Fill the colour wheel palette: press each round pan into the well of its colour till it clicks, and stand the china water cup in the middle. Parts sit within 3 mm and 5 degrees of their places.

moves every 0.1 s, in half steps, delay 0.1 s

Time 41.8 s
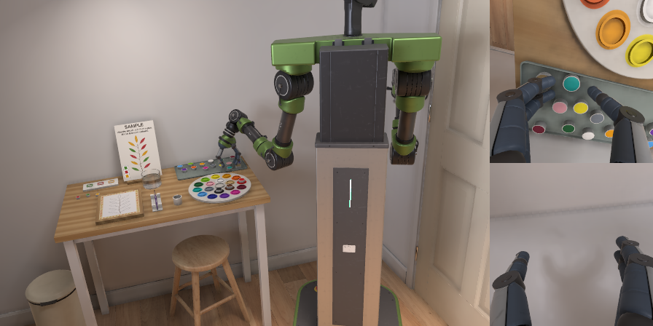C523 R672649796519513597503401512126t500425646i512574647m488574647e653696697 L460728772500600500409500459048t500533646i512468646m488468647e521697710

hold
hold
hold
L501512496t500491500i500508500m500508500
L501524494t500488500i500512500m500512500
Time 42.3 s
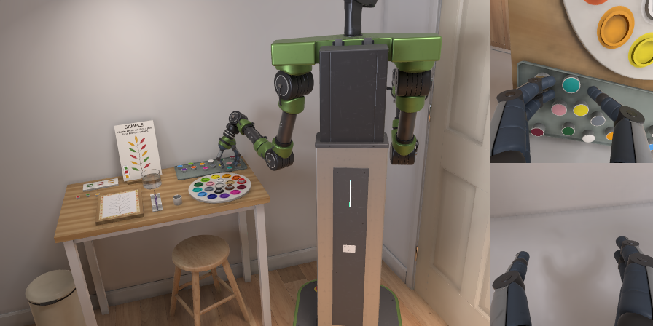C523 R672649796519513597503401512126t500425646i512574647m488574647e653696697 L460728772500600500409500460048t500533646i512468646m488468647e522697710

L501524494t500487500i500512500m500512500
Lt500498499i500501500m500501500
Lt500494498i500504499m500504499
Lt500490497i500507498m500507498
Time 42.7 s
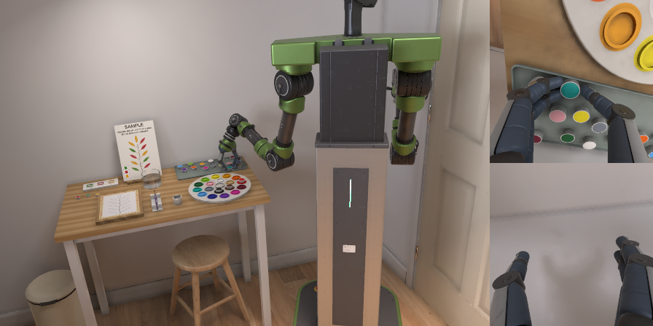C523 R672649796519513597503401512126t500425646i512574647m488574647e653696697 L460732771500600500409500460027t500522645i512478646m488478647e522698709

Lt500488497i500509498m500509498
L500498498m500509498
Li500508498
L500496498m500510497
L500484498t500490496
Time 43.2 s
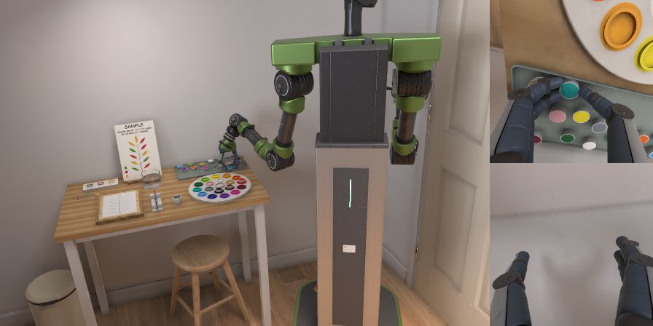C523 R672649796519513597503401512126t500425646i512574647m488574647e653696697 L460732771500600500409500460022t500519645i512480646m488480647e522698709

L499470496i500508497
L492450483i500509497
L480440466
L459452434t500489496
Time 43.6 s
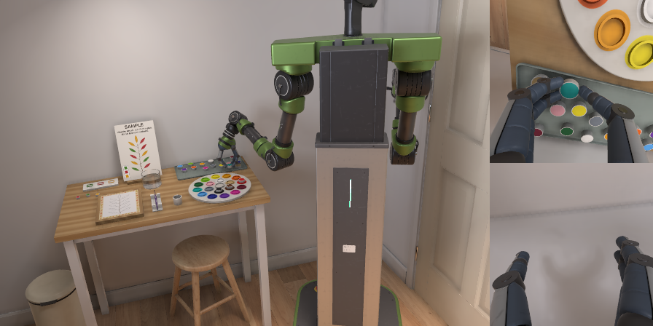C523 R672649796519513597503401512126t500425646i512574647m488574647e653696697 L459725769500600500409500460021t500518644i512480646m488480646e521698709

L442472405
L431490383
L426496378
L424500376
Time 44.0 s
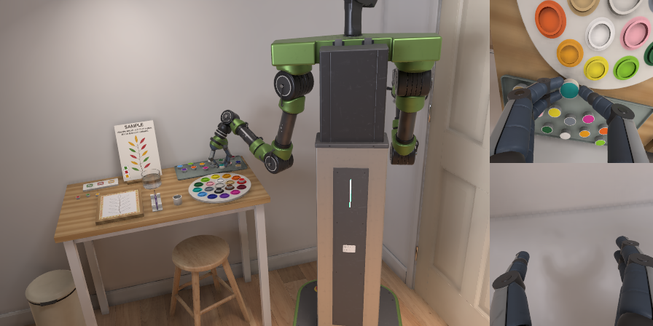C523 R672649796519512597503401512126t500425646i512574647m488574647e653696697 L448722752500600501409501460021t500518644i512480646m488480646e520699703

L424500377
L424500376
L426498378
L429498383
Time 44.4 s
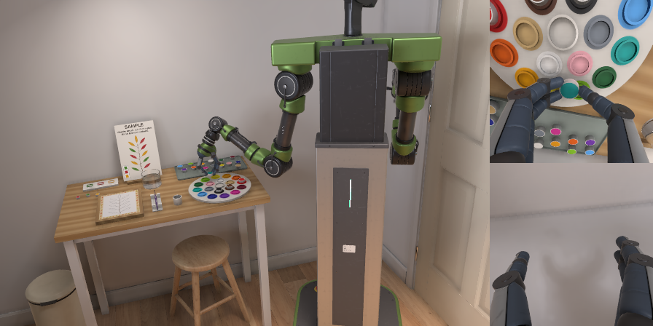C523 R672649796519513597503401512126t500425646i512574647m488574647e653696697 L435722732501600501409501460021t500518644i512480646m488480646e519699697

L436500395
L449506415
L462514437
L478518464
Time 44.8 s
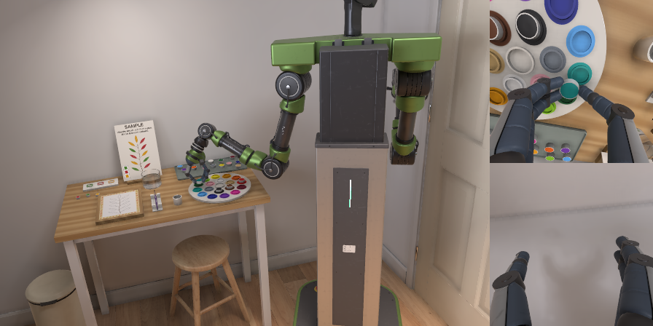C523 R672649796519512597503401512126t500425646i512574647m488574647e653696697 L426723716501600501409501460021t500518644i512480646m488480646e516699694

L490516483
L500510494
hold
hold
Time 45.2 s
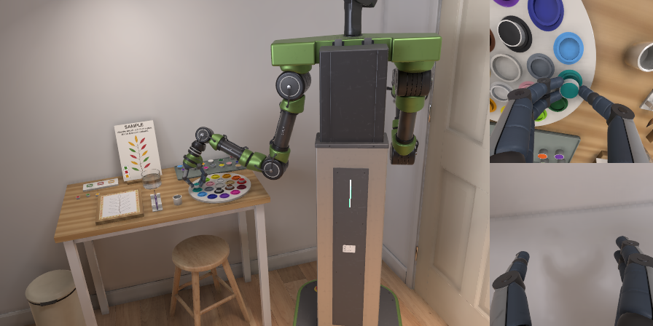C523 R672649796519513597503401512126t500425646i512574647m488574647e653696697 L424726714500600500409500460021t500518644i512480646m488480646e516699693

hold
L500506498t500492497i500507498m500508497
L500516498t500497499i500502499m500503499
L500520498t500501500i500499500m500499500
L500518498t500502500i500498500m500498500
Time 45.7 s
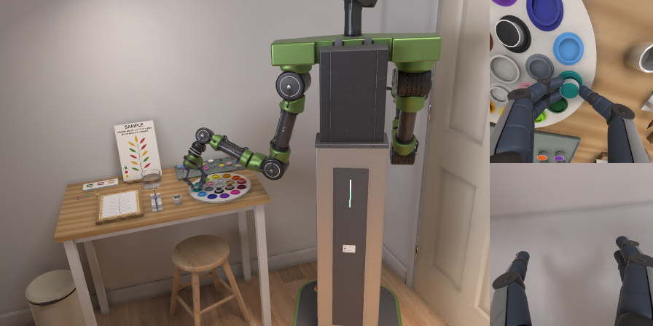C523 R672649796519513597503401512126t500425646i512574647m488574647e653696697 L424727714500600500409500460023t500519645i512480646m488479646e517700693

L500504498t500503500i500497500m500497500
L500492498500500498500m500497500
L504478499503500495500m500498500
L508470502504500491500t500502500i500499500
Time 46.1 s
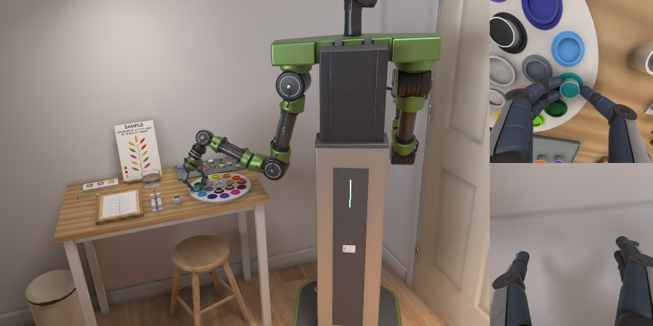C523 R672649796519513597503401512126t500425646i512574647m488574647e653696697 L424728714501600500409501460029t500522645i512477646m488476647e516699693

L521474507505500489500t500503500i500499500
L534484513505500489500t500503501
L538496514
L531504510
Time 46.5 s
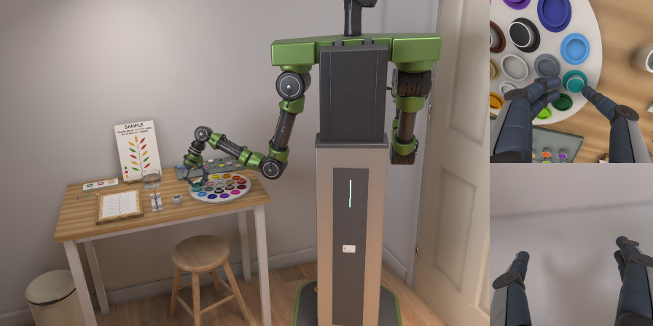C523 R672649796519513597503401512126t500425646i512574647m488574647e653696697 L428725716507600503409507460032t500525645i512476646m488475647e516699693

L517512504
L508520502
L502530499
L502540499
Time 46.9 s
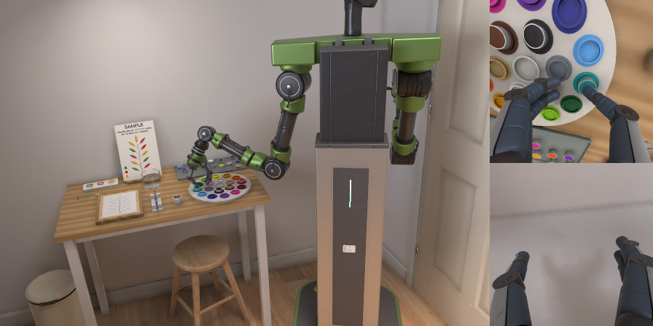C523 R672649796519512597503401512126t500425646i512574647m488574647e653696697 L430726717506600503409507460032t500525645i512476646m488475647e518700693

L504540499501500496500
L506538501
Lt500504502
Lt500504503
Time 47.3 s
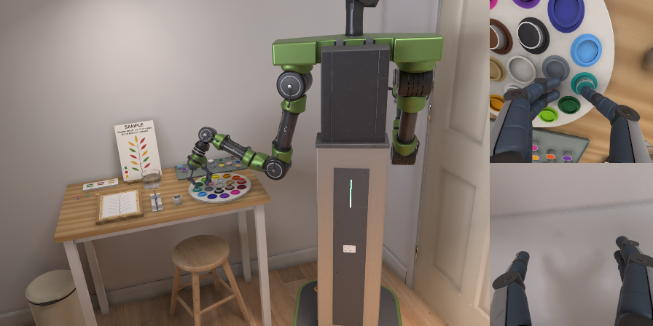C523 R673649796519512597503401512126t500425646i512574647m488574647e653696697 L430727717504600503409505459030t500523643i512476646m488475647e518700693

Lt500505504
hold
L508522502t500515504i500492500m500493500
L508500502t500517504
L499482510t500518504m500494500
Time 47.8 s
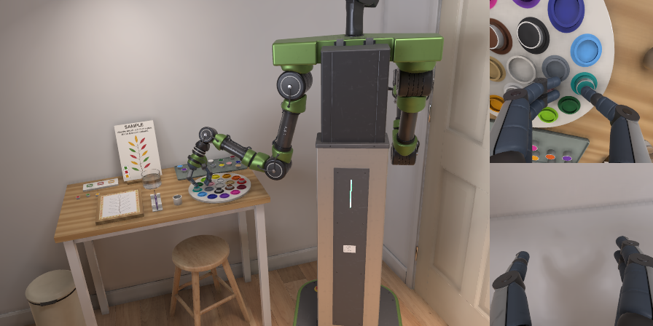C523 R673649796519512597503401512126t500425646i512574647m488574647e653696697 L430726717504600503409505459036t500525644i512472646m488472647e518700693

L488472524t500517503
L471472548501500496500t500512501
L460478576500500500500t500497499
L450488601499500504500t500492498
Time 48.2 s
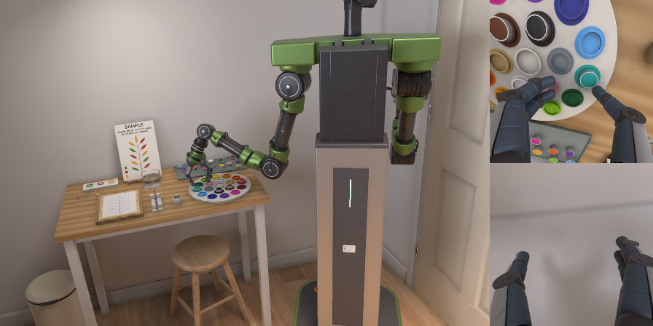C523 R672648796519512597502401512126t500425646i512574647m488574647e653696698 L428723722507600503409508459058t500543648i512468646m488468647e512698697

L442494615499500506500t500491498
L438496622499500506500
L437498624499500506500
L437498624499500506500
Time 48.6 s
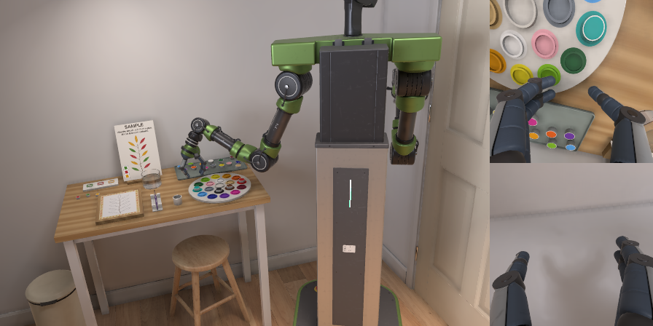C523 R672649796519513597503401512126t500425646i512574647m488574647e653696698 L418722742505600502409505459048t500534645i512468646m488468647e500691708

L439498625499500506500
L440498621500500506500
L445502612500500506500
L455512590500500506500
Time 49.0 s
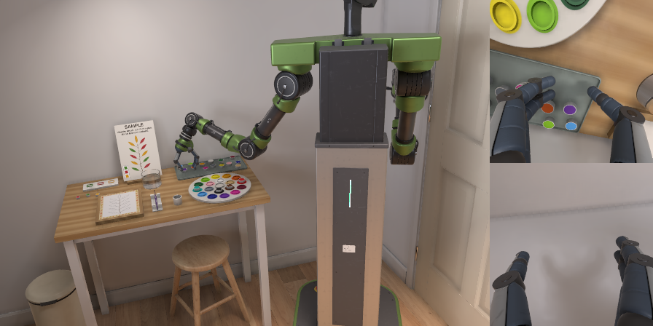C523 R672649796519513597503401512126t500425646i512574647m488574647e653696697 L406723765502600500409502459048t500533645i512468646m488468647e489680721

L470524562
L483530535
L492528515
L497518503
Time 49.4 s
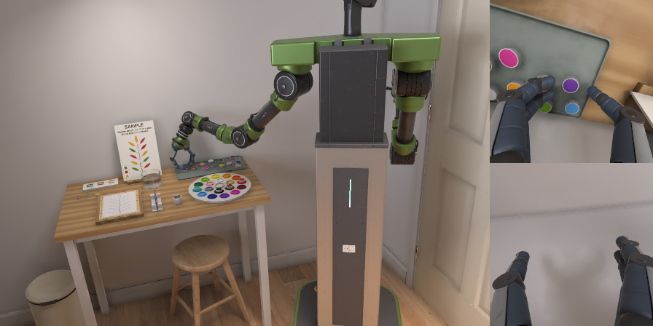C523 R672649796519513597503401512126t500425646i512574647m488574647e653696697 L401726774500600500409500459048t500533645i512468646m488468647e485673727

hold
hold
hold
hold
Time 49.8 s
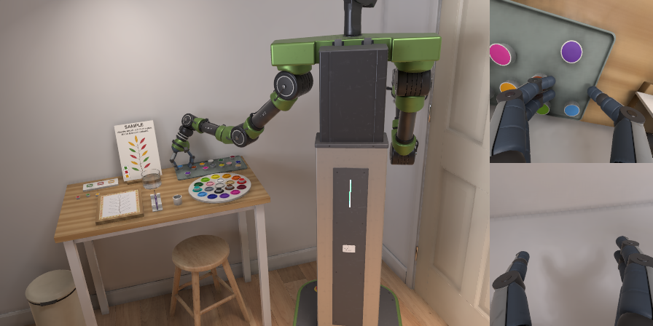C523 R672649796519513597503401512126t500425646i512574647m488574647e653696697 L401728774500600500409500459048t500533645i512468646m488468647e485673727

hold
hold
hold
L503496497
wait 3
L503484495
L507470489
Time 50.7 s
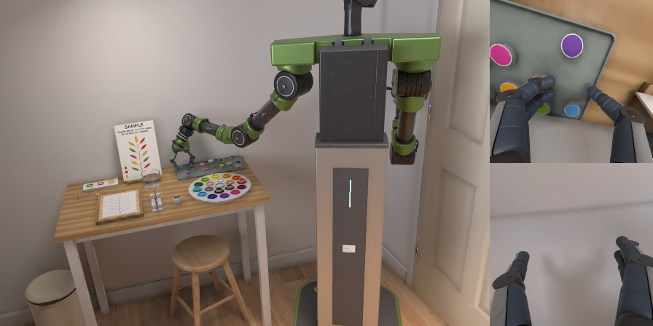C523 R672649796519513597503401512126t500425646i512574647m488574647e653696697 L401728774500600500409500459048t500533645i512468646m488468647e485674727

L515462473
L524466453
L533482436
L536500431
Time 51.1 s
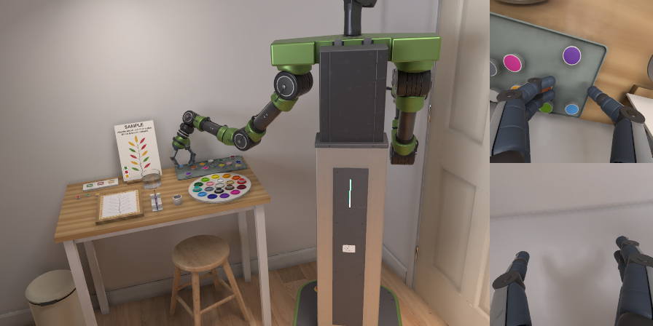C523 R672649796519513597503401512126t500425646i512574647m488574647e653696697 L404723768500600500409500459048t500533645i512468646m488468647e489679723

L530518446
L520528464
L509528482
L504524491
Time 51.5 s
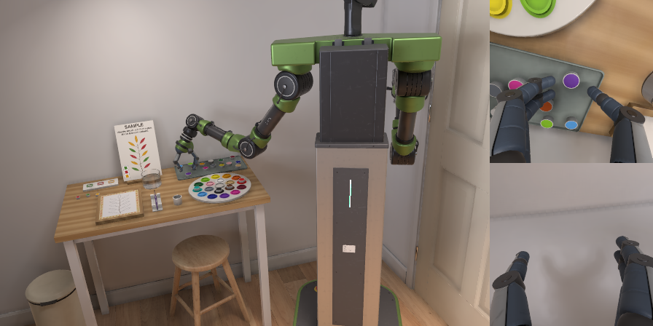C523 R672649796519513597503401512126t500425646i512574647m488574647e653696697 L408727761500600500409500459048t500533645i512468646m488468647e493684717

hold
hold
hold
hold
L500512500t500492500i500508500m500509500
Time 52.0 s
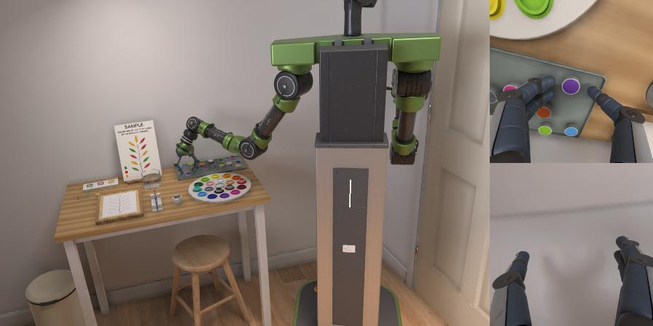C523 R672649796519513597503401512126t500425646i512574647m488574647e653696697 L408728760500600500409500459048t500533645i512468646m488468647e494685717

L500524500t500488500i500512500m500512500
L500524500t500488500i500512500m500512500
L500512498t500499500i500501500m500501500
Lt500495499i500504499m500505499
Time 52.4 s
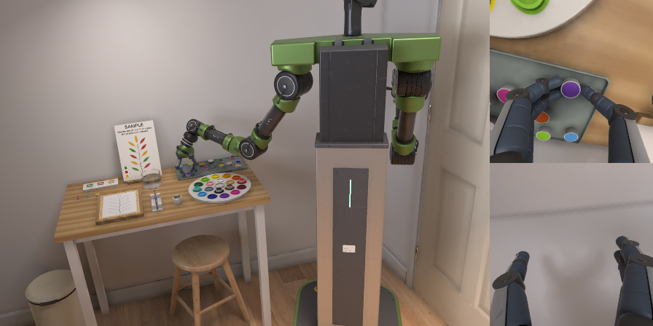C523 R672649796519513597503401512126t500425646i512574647m488574647e653696697 L408732761500600500409500459026t500522645i512479646m488479647e494685717

Lt500499500i500502500m500502500
Lt500494499i500504499m500505499
Lt500490497i500507498m500508498
Lt500487495i500509497m500510496
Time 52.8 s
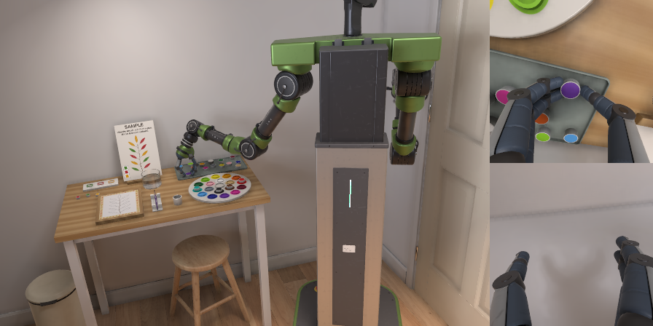C523 R672649796519513597503401512126t500425646i512574647m488574647e653696697 L408732760500600500409500459023t500520645i512480646m488480647e494685717

L500496498
L500486498i500510497m500511496
L503472497
L509452490m500511497
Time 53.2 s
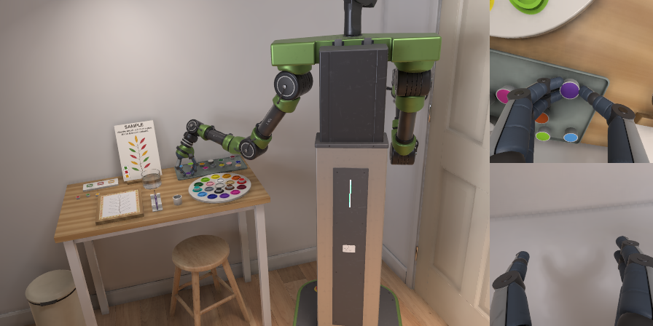C523 R672649796519513597503401512126t500425646i512574647m488574647e653696697 L408730760500600500409500459021t500519644i512481646m488481646e494685717

L518442478
L538450450
L557468422
L573486401
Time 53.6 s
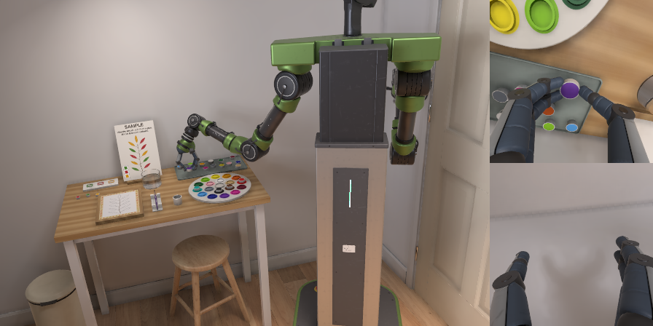C523 R672649796519513597503401512126t500425646i512574647m488574647e653696697 L413723754500600500409500459021t500519644i512481646m488481646e498689713

L579494394
L581498393
L581498393
L581500393
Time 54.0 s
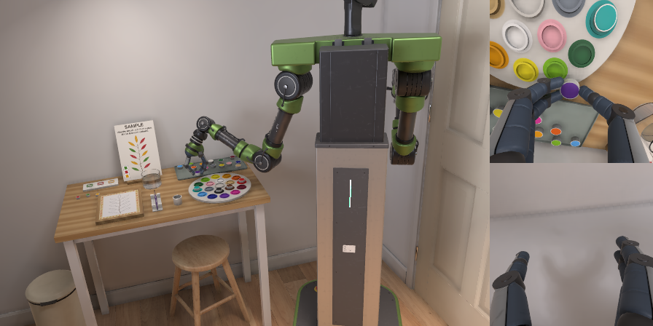C523 R672649796519513597503401512126t500425646i512574647m488574647e653696697 L426722736500600501409500459021t500519644i512481646m488481646e512697701

L581500393
L579500392
L579498392
L579498392
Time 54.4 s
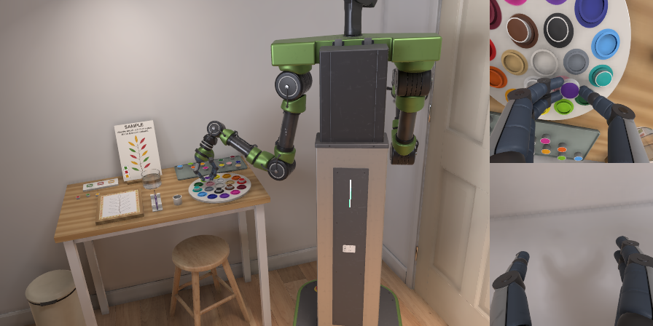C523 R672649796519513597503401512126t500425646i512574647m488574647e653696697 L440722719500600501409500459021t500519644i512481646m488481646e527701691

L579498394
L575500401
L566502411498500500500
L553508431
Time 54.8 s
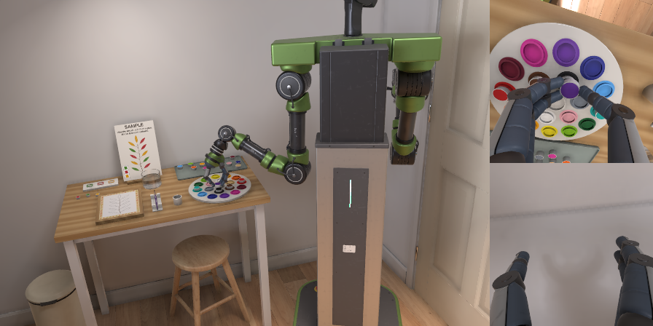C523 R672649796519513597503401512126t500425646i512574647m488574647e653696697 L453722702500600501409500459021t500519644i512481646m488481646e543702683

L538514450
L522518470
L510518486
hold
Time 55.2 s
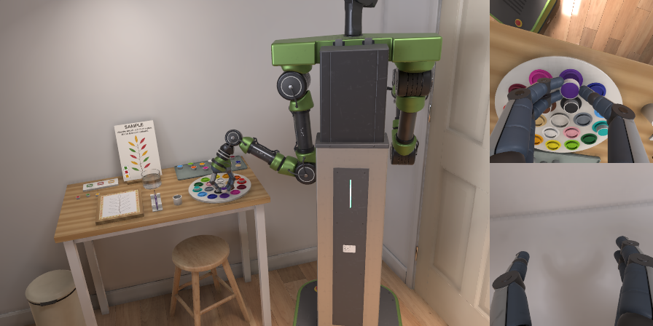C523 R672649796519513597503401512126t500425646i512574647m488574647e653696697 L458725696500600500409500459021t500519644i512481646m488481646e551701682

hold
L500502498
hold
hold
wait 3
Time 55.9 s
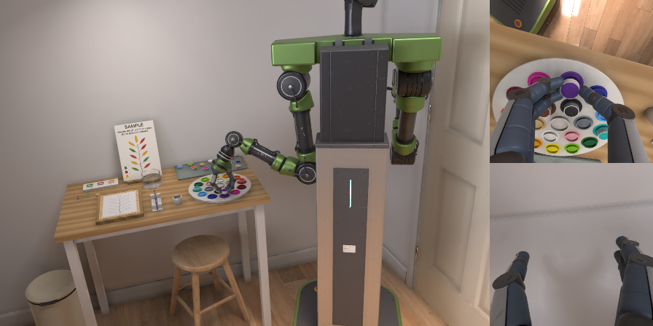C523 R672649796519513597503401512126t500425646i512574647m488574647e653696697 L458726696500600500409500459021t500519644i512481646m488481646e551701681

L498500500
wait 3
L499508498t500492498i500507498m500508497
L499516498t500497499i500503499m500503499
L499522498t500501500i500499500m500499500
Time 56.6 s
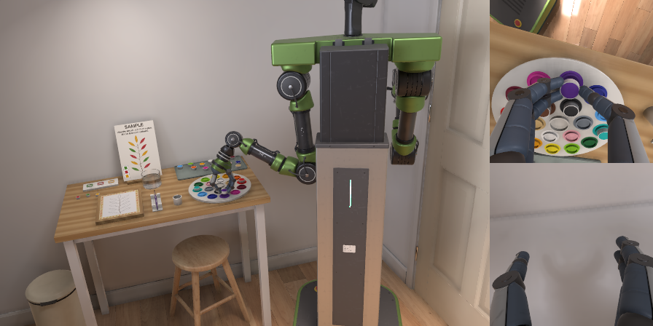C523 R672649796519513597503401512126t500425646i512574647m488574647e653696697 L457726696500600500409500459022t500519645i512481646m488481646e551701681

L500518498t500502500i500498500m500498500
L500506498t500503500i500497500m500497500
L500492498502500499500i500497500
L502478499503500495500i500498500m500498500
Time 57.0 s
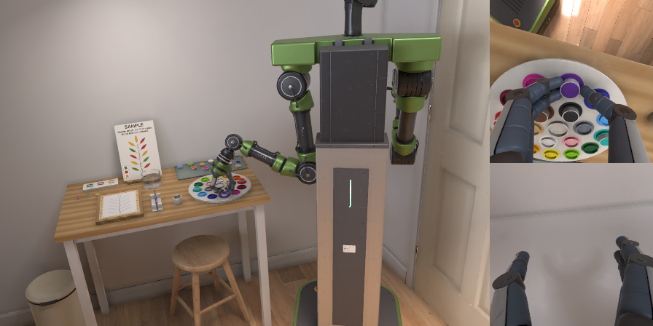C523 R672649796519513597503401512126t500425646i512574647m488574647e653696697 L457729696500600500409500459027t500522645i512478646m488478647e552701681

L506472500504500491500t500501500m500498500
L521476507505500489500t500502500i500499500
L532484512505500489500
L536496513504500491500
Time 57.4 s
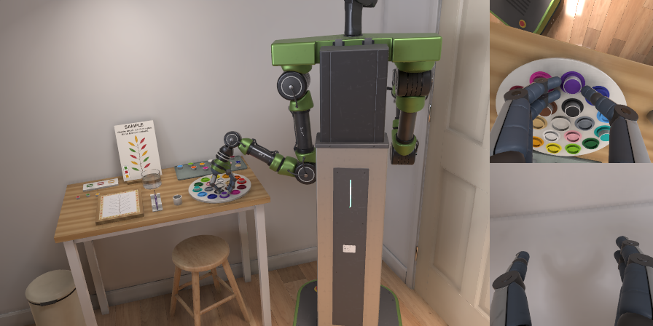C523 R672649796519513597503401512126t500425646i512574647m488574647e653696697 L459725696505600502409505459031t500524645i512476646m488476647e550702682

L529504509
L516514504
L508520502
L502530499
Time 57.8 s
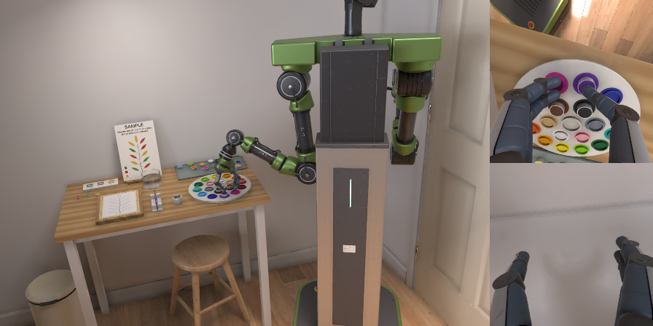C523 R672649796519513597503401512126t500425646i512574647m488574647e653696697 L463726698507600504409508459032t500525645i512476646m488476647e552701681

L502540499t500501501
L502540499t500502502
L504538501t500504503
Lt500506504
